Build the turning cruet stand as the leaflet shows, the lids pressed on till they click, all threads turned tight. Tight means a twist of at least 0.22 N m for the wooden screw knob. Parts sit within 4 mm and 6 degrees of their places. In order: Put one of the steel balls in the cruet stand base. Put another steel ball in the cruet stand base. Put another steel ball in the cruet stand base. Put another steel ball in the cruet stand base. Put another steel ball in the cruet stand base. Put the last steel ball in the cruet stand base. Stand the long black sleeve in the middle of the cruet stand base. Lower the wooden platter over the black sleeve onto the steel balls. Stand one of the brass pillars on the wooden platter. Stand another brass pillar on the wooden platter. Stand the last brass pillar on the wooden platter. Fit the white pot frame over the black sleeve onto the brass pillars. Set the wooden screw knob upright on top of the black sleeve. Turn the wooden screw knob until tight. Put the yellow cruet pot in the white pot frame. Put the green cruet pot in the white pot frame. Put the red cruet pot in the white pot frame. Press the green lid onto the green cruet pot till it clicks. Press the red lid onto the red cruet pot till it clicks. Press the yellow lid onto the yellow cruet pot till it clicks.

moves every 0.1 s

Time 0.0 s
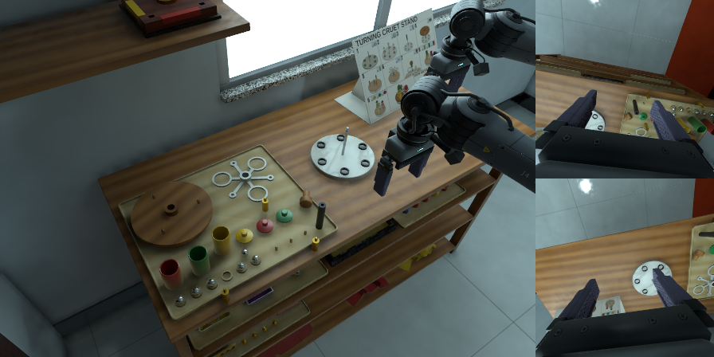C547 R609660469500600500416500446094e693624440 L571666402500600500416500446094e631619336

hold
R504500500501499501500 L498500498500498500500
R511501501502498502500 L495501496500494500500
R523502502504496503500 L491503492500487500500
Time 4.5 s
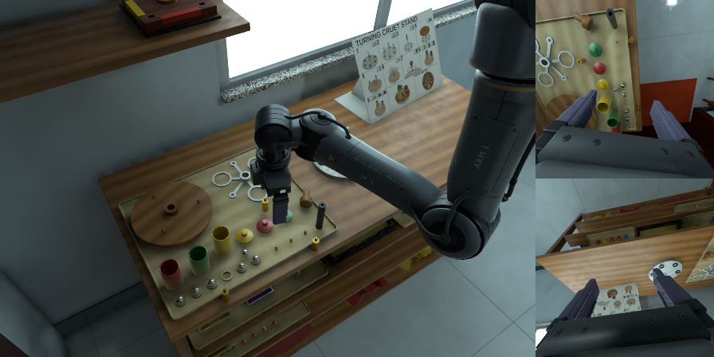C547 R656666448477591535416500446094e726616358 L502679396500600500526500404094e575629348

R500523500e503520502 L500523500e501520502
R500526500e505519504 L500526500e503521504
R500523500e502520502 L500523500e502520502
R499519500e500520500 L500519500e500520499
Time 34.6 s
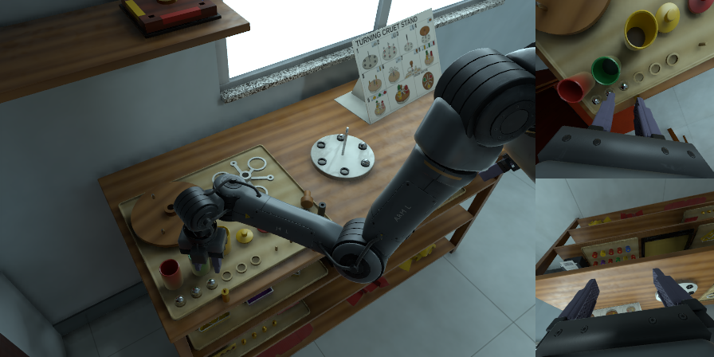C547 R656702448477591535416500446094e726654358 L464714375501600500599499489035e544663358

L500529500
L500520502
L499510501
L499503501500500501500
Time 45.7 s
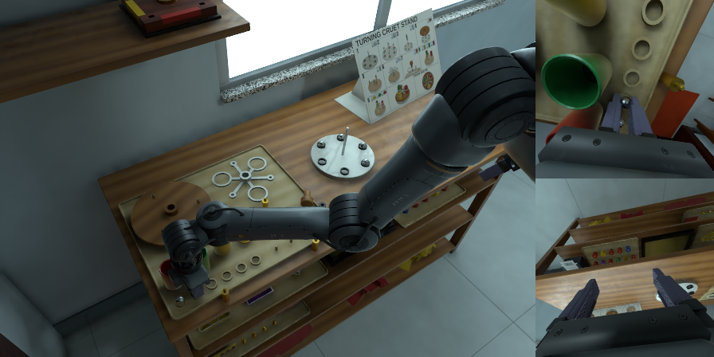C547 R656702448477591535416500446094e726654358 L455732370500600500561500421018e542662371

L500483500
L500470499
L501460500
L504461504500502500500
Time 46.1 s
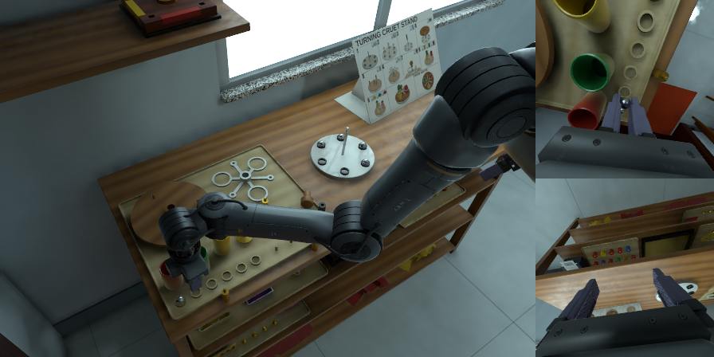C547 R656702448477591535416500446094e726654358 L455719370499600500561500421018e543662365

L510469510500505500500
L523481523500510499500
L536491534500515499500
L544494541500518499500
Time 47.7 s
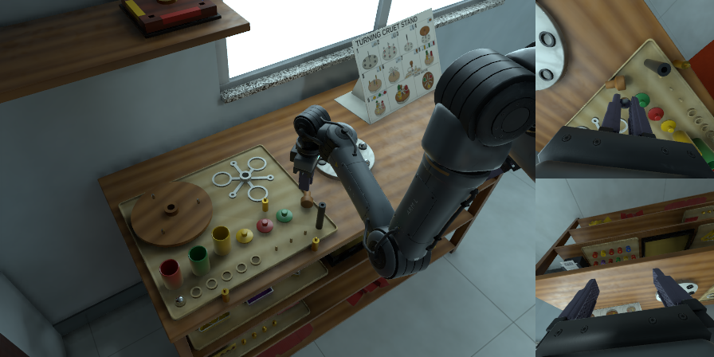C547 R656702448477591535416500446094e726653359 L528710441500600499457499410018e562667360

L546511546501520500500
L546512545501520499500
L544513545500520499500
L540513541500518500500
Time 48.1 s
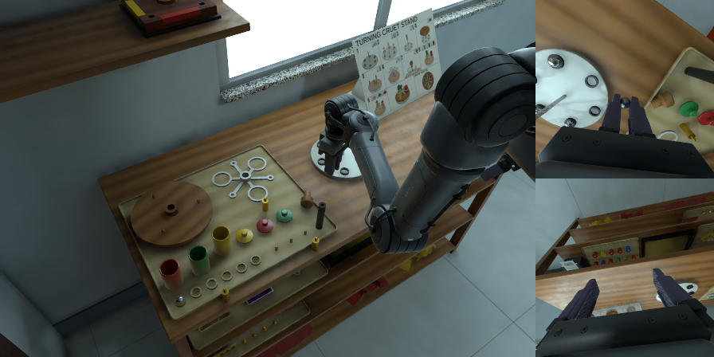C547 R656702448477591535416500446094e726653359 L548716461500600499432500427018e565667374

L534513534501515500500
L522512522501510500500
L511510511501505500500
L504506504500502500500
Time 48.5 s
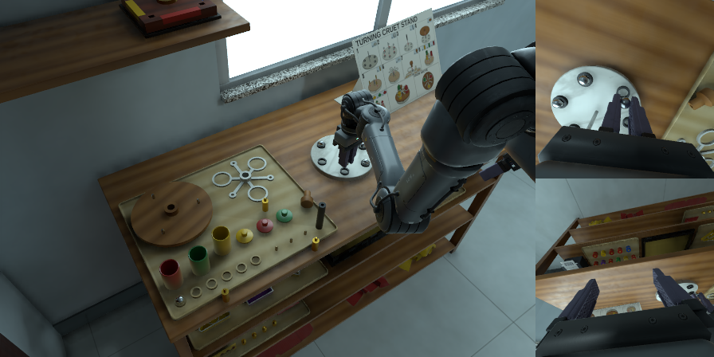C547 R656702448477591535416500446094e726653359 L559721472500600500421500439018e569665383

hold
hold
hold
L499504500
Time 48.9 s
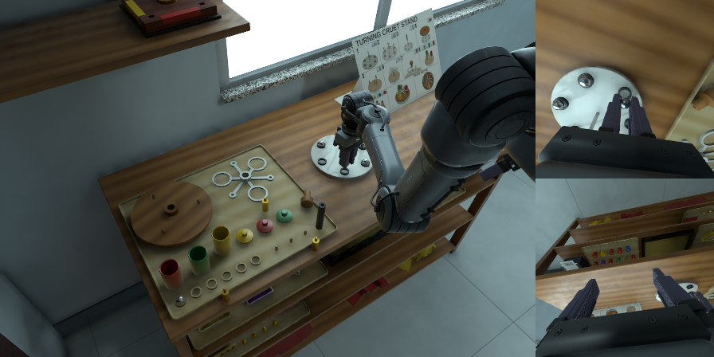C547 R656702448477591535416500446094e726653359 L559721472500600500420500439018e569665383

L500508500
L500512500
L500514500501500500500
L500512499
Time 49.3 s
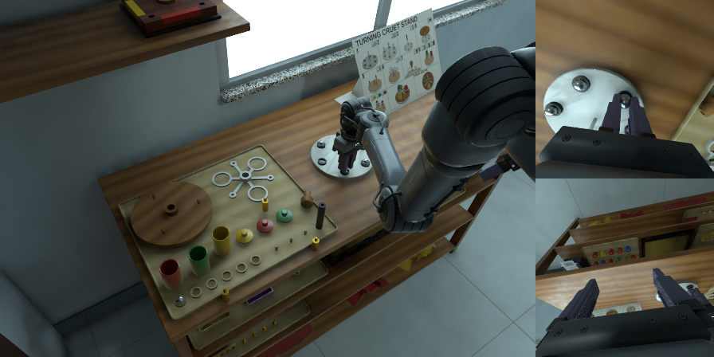C547 R656702448477591535416500446094e726653359 L559727472500600500420500440018e571665383

L500508499500500500513
L500504500
L500501501
hold
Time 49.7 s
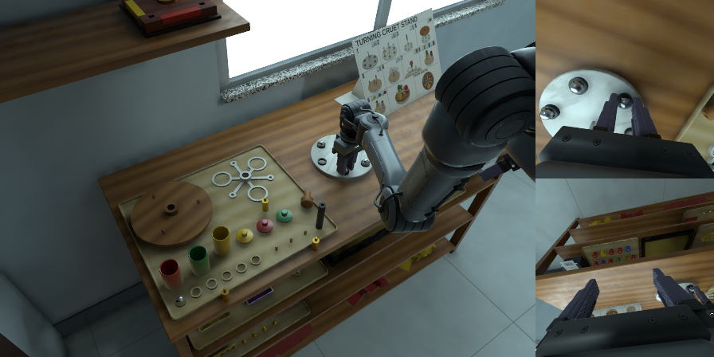C547 R656702448477591535416500446094e726653359 L559729472500600500420500440031e571665383

hold
hold
L500499500
L500492500
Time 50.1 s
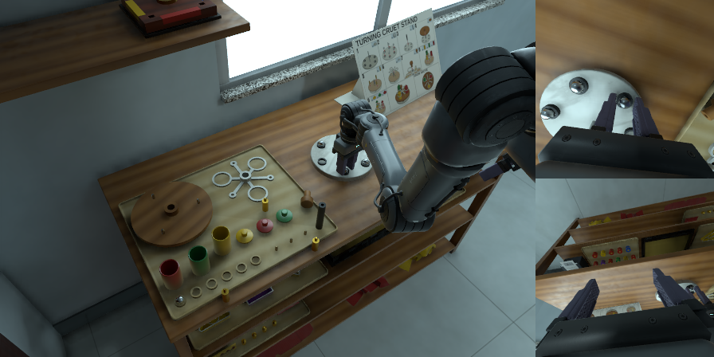C547 R656702448477591535416500446094e726653359 L559728472500600500420500440031e571665383

L499484499
L495478495500498500500
L488474490500494500500
L476478478500487500500
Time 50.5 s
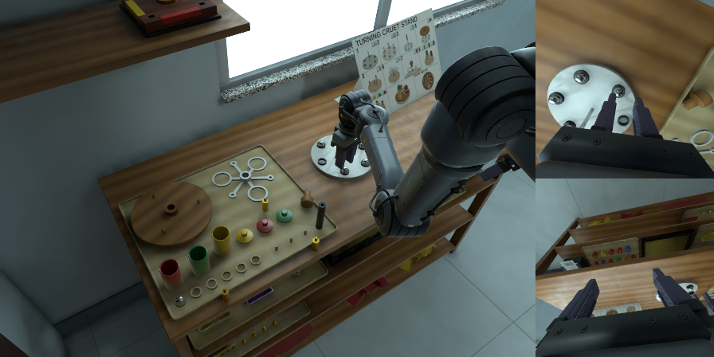C547 R656702448477591535416500446094e726653358 L556718469500600501425500434031e568666381

L465485467500481500500
L458487459500478500500
L454486457499476500500
L453487456499475500500
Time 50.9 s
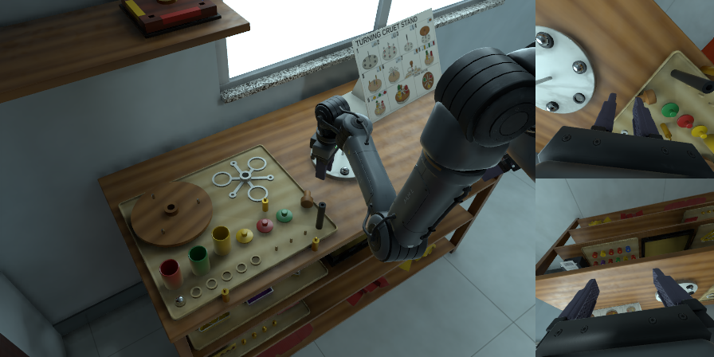C547 R656702448477591535416500446094e726653358 L536711450500600500452500412031e563667368

L454488456500474500504
L454489456500474500500
L453490456499475500500e490498480
L452491456499475500500e489497483
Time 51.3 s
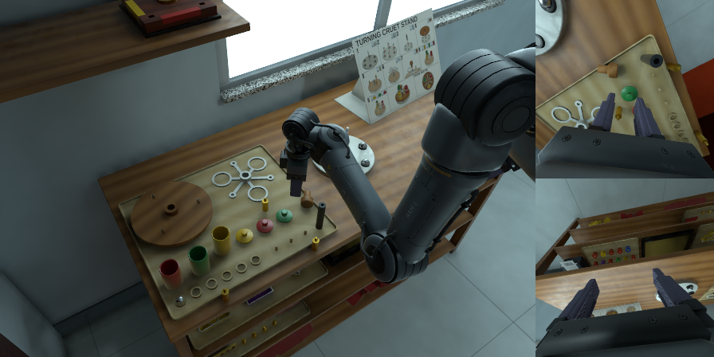C547 R656702448477591535416500446094e726653358 L516706430500600501490501400035e560667357

L452493456499474500500
L453495456499474500500
L453496455500475500500
L453497455500475500500
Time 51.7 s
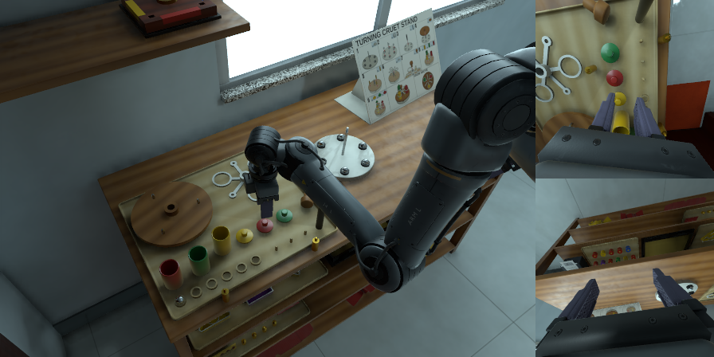C547 R656702448477591535416500446094e726653358 L495704410501600501530501404035e557666353

L452500455499474501500
L452501456499474501500
L452501456499474500500
L452503455499474500500
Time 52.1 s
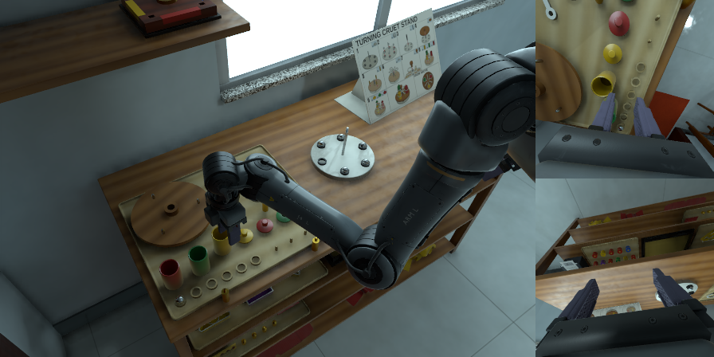C547 R656702448477591535416500446094e726653358 L474704390501600500565500424035e551664354

L452504455499475501500
L453506456499475501500
L454508457500475500500
L460511463500479500500
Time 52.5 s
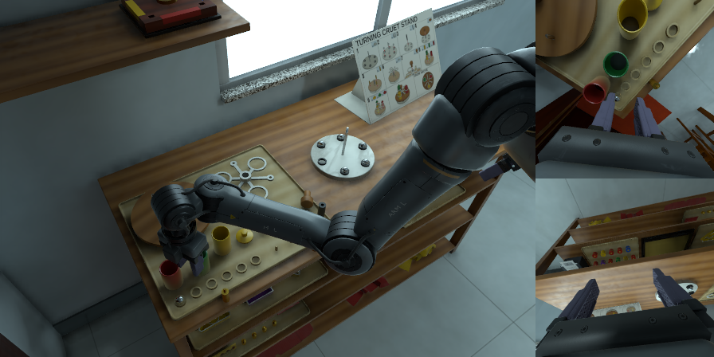C547 R656702448477591535416500446094e726653358 L453707370501600501589500454035e538660359

L469516472499484501500
L482527484499490501500
L493534494
L499530500
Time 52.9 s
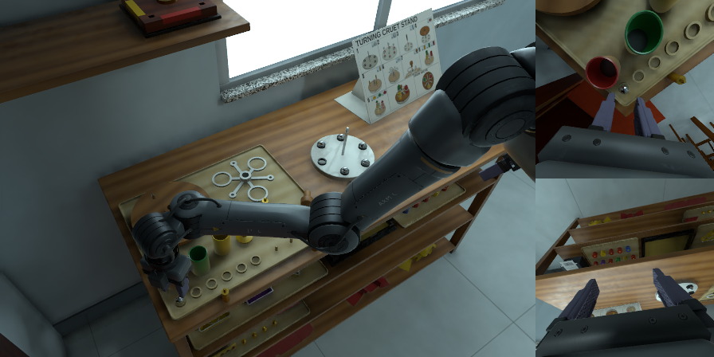C547 R656702448477591535416500446094e726653358 L446719364500600501594500466035e531657367

L501521502
L500511501
hold
L500501501500500500500
L500500501
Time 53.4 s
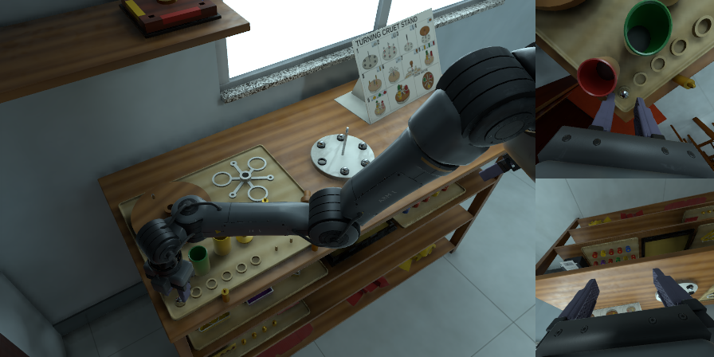C547 R656702448477591535416500446094e726653359 L447723364500600500594500465035e531657370

L500500500
L500504500
L500509500
L500514501
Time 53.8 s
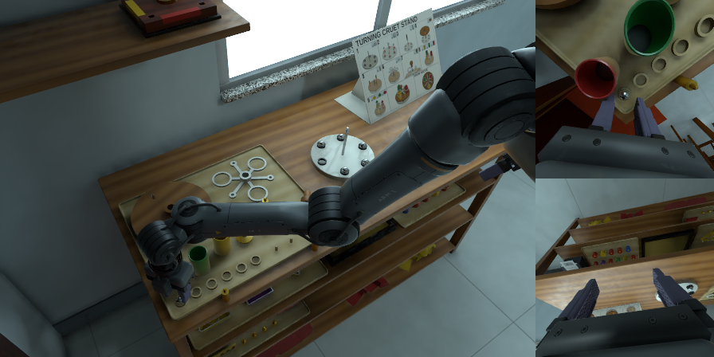C547 R656702448477591535416500446094e726653359 L447725364500600500594500465035e531656371

L500518500
L500515500
L500510501500500500465
L499505500
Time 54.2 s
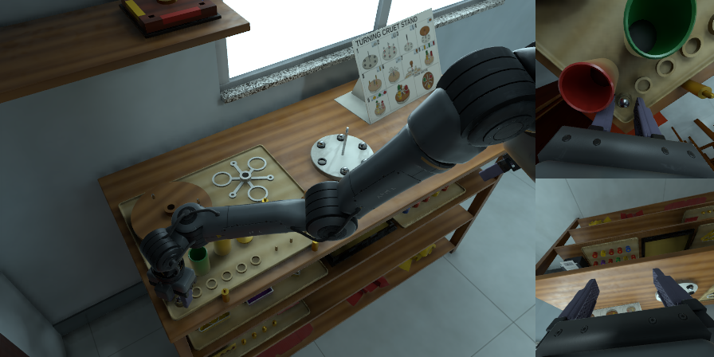C547 R656702448477591535416500446094e726653358 L447732364500600500594500465035e530655373

hold
L500500500
hold
hold
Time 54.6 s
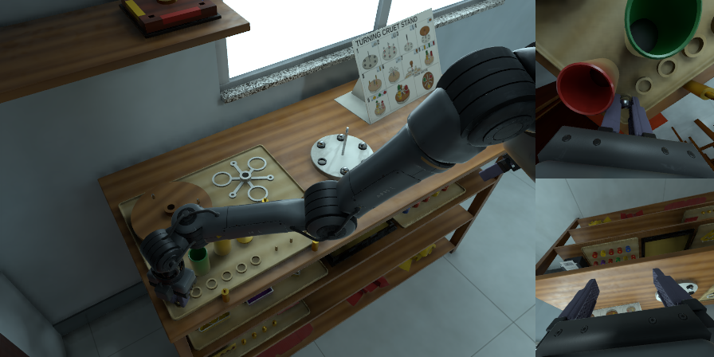C547 R656702448477591535416500446094e726653358 L446732364500600500594500465018e530655373

L500499500
L500493500
L500484499
L500471499
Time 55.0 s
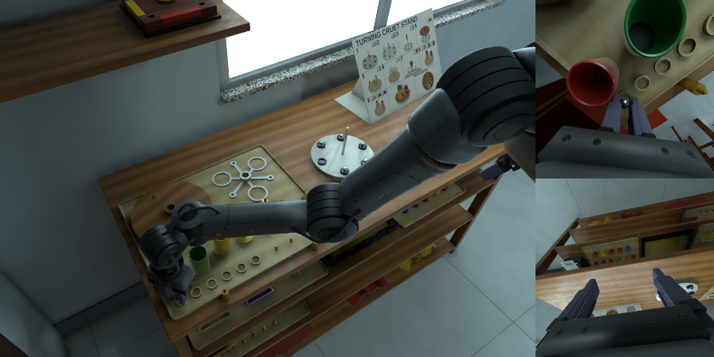C547 R656702448477591535416500446094e726653359 L447727364500600500594500465018e530656372

L500460500
L501459502500501500500
L505464506500503500500
L515476519500509499500
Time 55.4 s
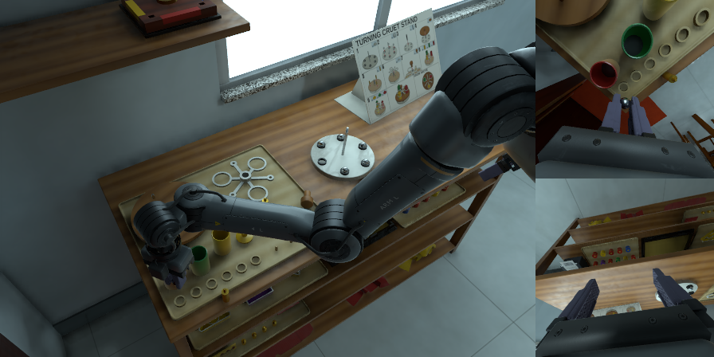C547 R656702448477591535416500446094e726653359 L448710366499600500592501462018e532658363

L525489531500516499500
L534494541500522499500
L539494547500525500500
L541494549501526500500
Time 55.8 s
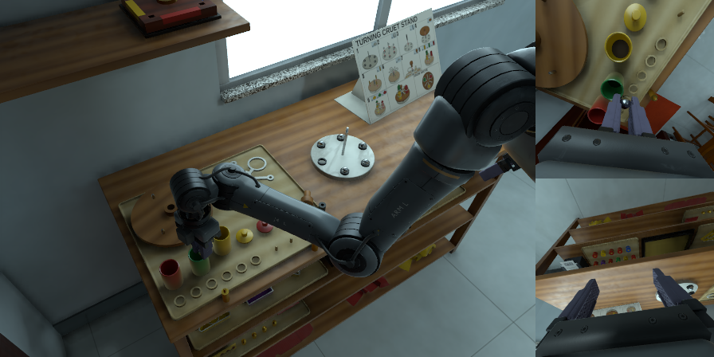C547 R656702448477591535416500446094e726653359 L463707385499600499574500433018e542662359

L541495550501527499500
L540497550500527499500
L540498551500527499500e511504501
L540499551501527500500e509503504
